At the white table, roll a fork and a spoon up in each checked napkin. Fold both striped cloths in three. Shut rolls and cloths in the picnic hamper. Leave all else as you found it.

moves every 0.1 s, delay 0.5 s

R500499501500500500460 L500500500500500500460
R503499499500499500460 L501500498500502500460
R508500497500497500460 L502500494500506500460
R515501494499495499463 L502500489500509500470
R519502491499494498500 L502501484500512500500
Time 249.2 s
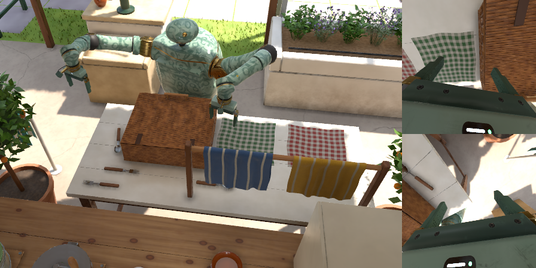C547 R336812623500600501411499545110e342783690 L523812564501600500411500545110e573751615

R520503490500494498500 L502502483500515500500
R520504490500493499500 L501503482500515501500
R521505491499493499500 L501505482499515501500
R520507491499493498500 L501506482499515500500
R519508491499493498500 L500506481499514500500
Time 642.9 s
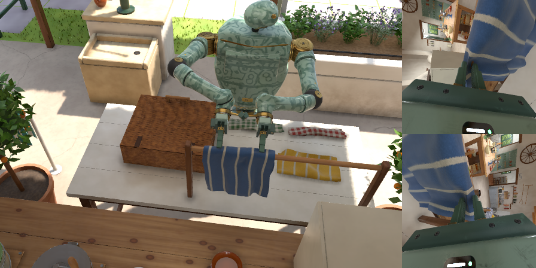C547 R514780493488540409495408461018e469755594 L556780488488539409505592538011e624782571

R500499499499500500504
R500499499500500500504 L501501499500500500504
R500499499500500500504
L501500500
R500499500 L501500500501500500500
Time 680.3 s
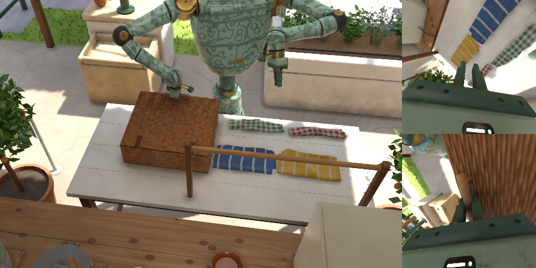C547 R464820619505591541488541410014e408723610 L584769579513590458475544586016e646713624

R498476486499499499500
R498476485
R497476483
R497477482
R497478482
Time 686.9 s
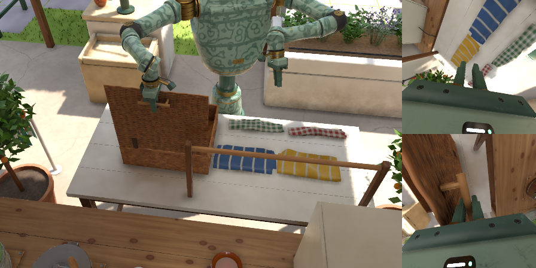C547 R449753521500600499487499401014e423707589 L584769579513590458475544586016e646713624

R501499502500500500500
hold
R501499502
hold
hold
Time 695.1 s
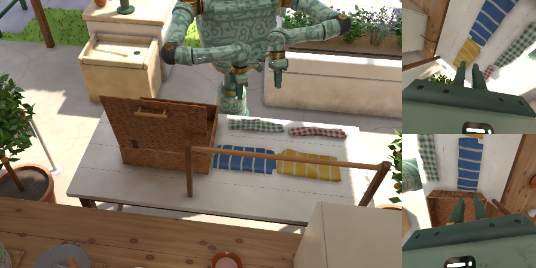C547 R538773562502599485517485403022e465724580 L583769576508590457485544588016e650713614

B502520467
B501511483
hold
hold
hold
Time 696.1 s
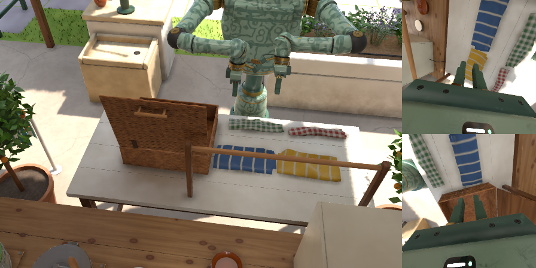C547 R533773568498599486486485402022e469724607 L580769566494590456513544589016e656713583

R500502501 L500502501
R500508500e500508500 L500508500e499503499
R500516500e500515499 L500516500e499507498
R500523500e499521499 L500522500e499513498
R500525500e499523499 L500525500e499517498
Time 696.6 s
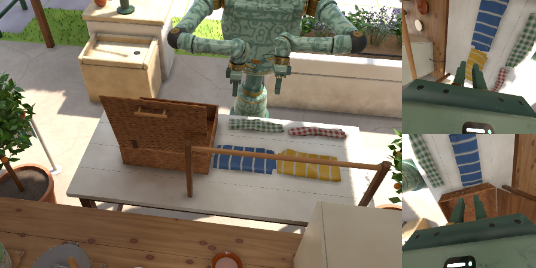C547 R534773568498599486487485402022e469724607 L581769566494590456513544589016e656713583

R500525501e499523499 L500525501e499518498
R500522501e499522499 L500522501e499517498
R500520501e500521499 L500520500e499517498
R500518500e500519498 L500518500e499515498
R500519500e499519498 L500518501e499514498
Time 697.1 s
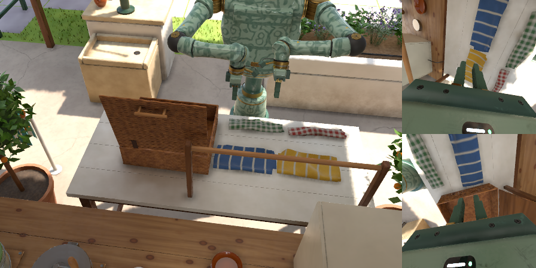C547 R534780568498599485487485402022e469730607 L580776566494590456513544589016e655717582

R500518501e499519498 L500518501e499513498
R500513501e499516497 L500513500e499510498
L500505500e499502499
Re500502499 Le499498500
hold
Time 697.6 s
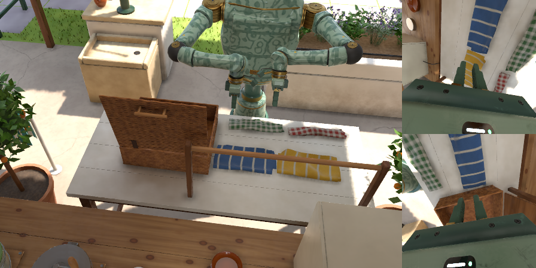C547 R534792568498599485487485402022e469742606 L580789566494590456513544589016e655726581

hold
L500500500
R500501500500500500518 L500502500500500500524
R500508500500500501500 L500509500502500500500
R500518500501500502500 L499518499503500500500
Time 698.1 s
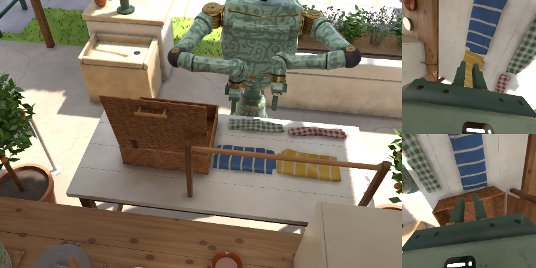C547 R534797567498599485487485402022e468748605 L580794566494590456513544589016e654729580

R500528500502500502500e505507499 L499529497505500500500
R500534500502500503500e506508499 L499537497506500500500
R500537500501500504500e508513499 L499541497507500500500
R500538500501500504500e509513499 L498541497507500500500
R500538500501500503500e510510498 L498540497507500500500
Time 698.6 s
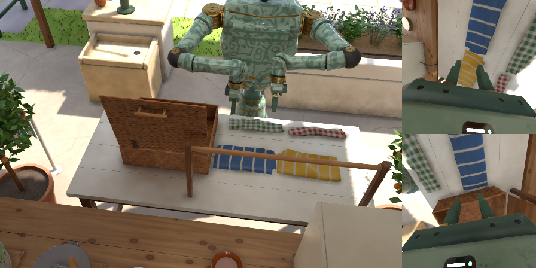C547 R534799568497599485487485402040e469749605 L580796566494590457513543589041e654731580

R499538500502500503500e511512499 L498540496507500500500
R499538500502500504500 L498540496507500500500
R499538500501500504500e514515499 L498540497507500500500
R500538500501500503500e515512498 L499540497507500501500
R500537500501500503500e516514499 L499539497506500501500
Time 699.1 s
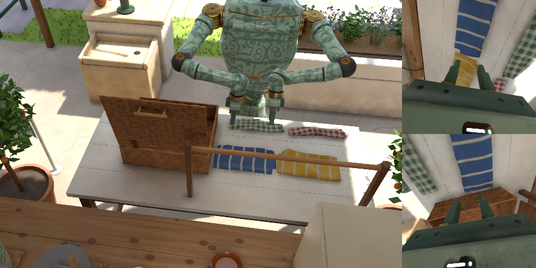C547 R533818567491599489488487402040e473755604 L580816564495595468513532594040e652744580

R500535500501501503500 L499538496506500500500
R500534500501501503500 L498535497506500500500
R500526500501500503500 L498527498505500500500
R500517501e510505499 L499517499
R500508501 L500508499501500500500
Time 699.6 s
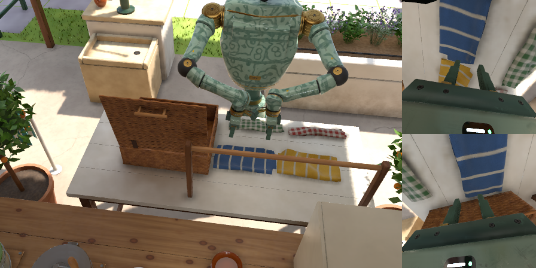C547 R533839567484598492489490401040e480762604 L579838562495598482513518597040e648757582

R500501500500500500500
hold
hold
R499505500500500500505 L500505500500500501505
R498510499 L499510499
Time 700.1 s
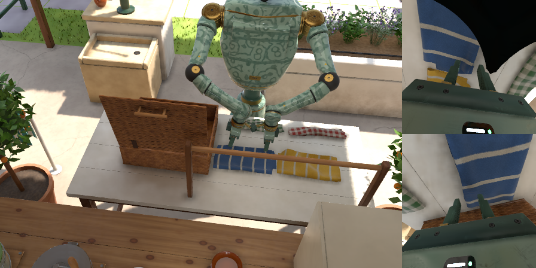C547 R533854567478597494488492401040e488770604 L578854561496600491513509599040e642766585

R498515498 L498515498499499500500
R497518497 L498518498
R498515498 L498515499
R499509499 L499509500
L500504500
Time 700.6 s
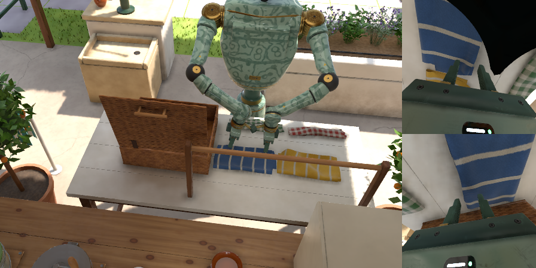C547 R532856567478597494489491401040e489770604 L578856561496600492513508599042e641767585

hold
hold
R499500500
hold
R500501500 L500501500
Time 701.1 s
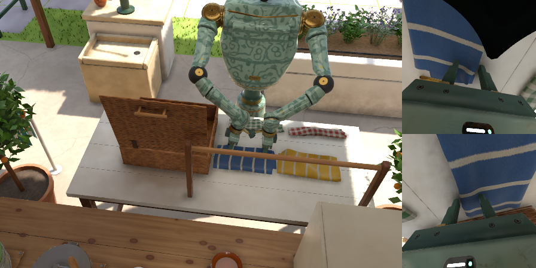C547 R531864566478597494489492401045e492774606 L577864560495600492512509599045e638772587

R500502500 L500502500
R500502500 L499502501
R499502500 L500502500
hold
hold
hold
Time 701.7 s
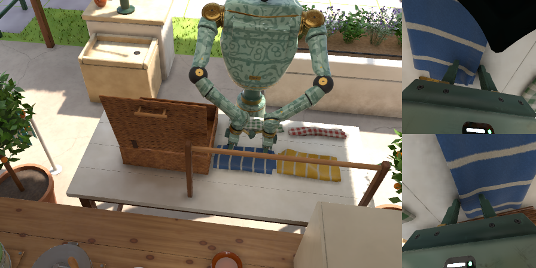C547 R531865566478597494489492401045e492775606 L577865559495600491512509599045e638772587

R499502500499500500497 L500502500500500500497
hold
R499502499499500500497 L500502499499500501497
hold
R499502498500500500497 L500502499499500500497
hold
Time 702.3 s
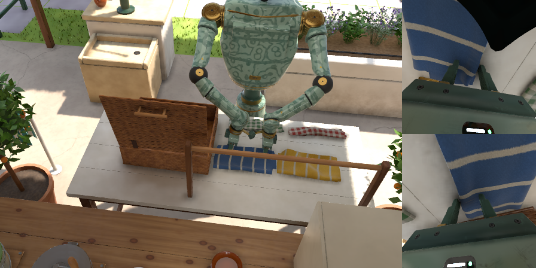C547 R531865566478597495489492401045e492775606 L577865559495600492512509599045e637773587

R499502499499500501497 L500502499500500500497
hold
R499502499499500500497 L499502498499500500497
hold
R499502499500500500497 L500502499499500501497
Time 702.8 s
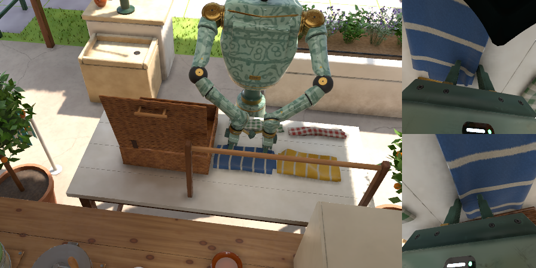C547 R531865566479598495489492401038e492775606 L577865560495600492512509599038e637773587

hold
R499502499499500500497 L500502499500500500497
hold
R500503500500500500497 L500502498499500500497
hold
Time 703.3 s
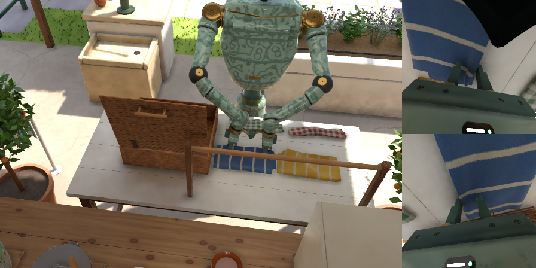C547 R531865566479598494489492401032e492775606 L577865560496600492513509599033e637773587

R499503500500500501497 L500502499500500500497
R499502500
R499502500500500500497 L500502499499500501497
hold
R500502501500500500497 L500502500500500500497
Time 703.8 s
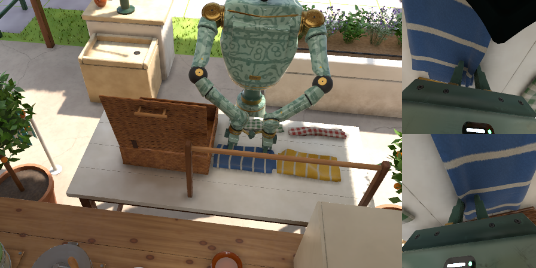C547 R531865566479598494489492401025e492775606 L577865560495600492513509599025e637773587

hold
R499502500500500500497 L500502500500500500497
L501502500
L501503500500500500497
hold
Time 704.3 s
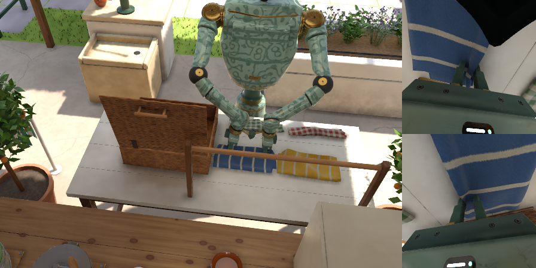C547 R531865566479597494489491401021e492775606 L577865560495599491513509599020e637773587

R499502501501500500497 L501503501501499500497
R499502501501500500494 L501503501501499500494
hold
R500502501500500501495 L501502501500500499497
hold
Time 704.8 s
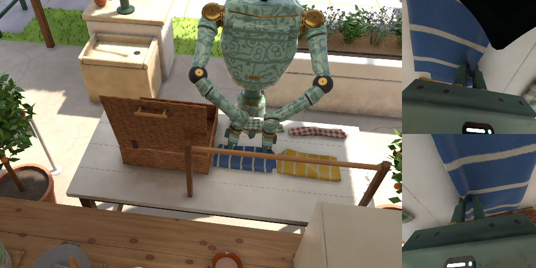C547 R531865565479597493489491401017e492775606 L577865559495599491513510599015e637773587

R500503500500500500497 L501503501501500500497
hold
R500502501501500500497
L502502501
hold
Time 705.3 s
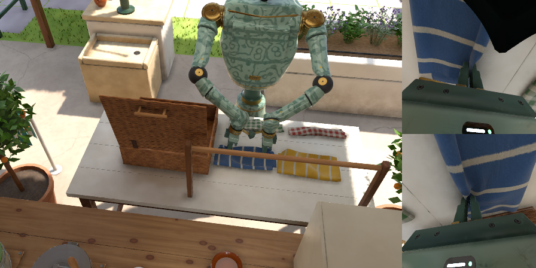C547 R531865566479598494489491401009e492775606 L577865559495599491512510599006e637773587

L501503500500500500504
hold
R500502501500500500504
hold
L501502501
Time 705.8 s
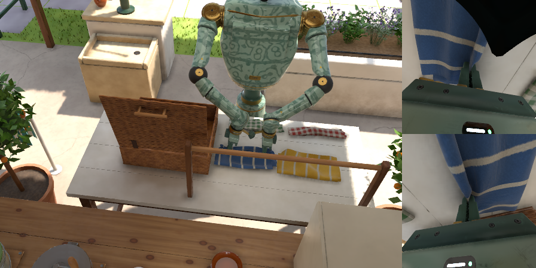C547 R531865565479597494489491401003e492775606 L577865559495599491512509599003e637773587

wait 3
R499499501 L501499500
R499495501 L501495500
R500490500501501500500 L501489500501500499500
R501486499 L501485500
R500484500 L500484499
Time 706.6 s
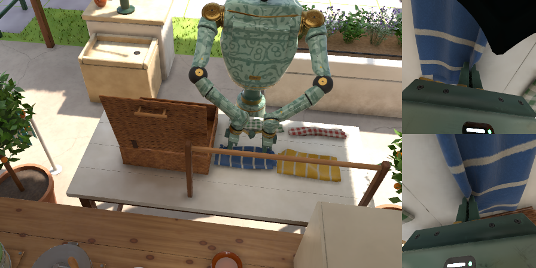C547 R531865565479597493489491401003e492775606 L577865559495599491512510599003e637773587

R500485500 L500486499
R499489500 L500489499
R500494500 L500492500
R500497500 L500496501
hold
